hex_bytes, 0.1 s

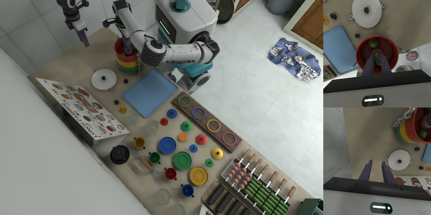R -395 867 782, 0 100 0, 64 0 -77, 36. L -158 888 770, 0 100 0, -52 0 85, 21. Base. Camera 1045, 3 91 41, 100 -4 0

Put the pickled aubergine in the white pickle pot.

800800800800800800B82800800800800800800B70800800800
